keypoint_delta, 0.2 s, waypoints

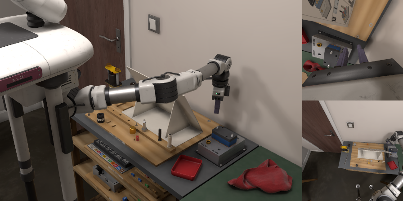R 298 878 1460, 0 100 0, 24 0 97, 28. Base. Camera 1018, 0 50 87, 100 0 0

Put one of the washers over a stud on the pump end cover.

R495513535507500501491499503 B500500500
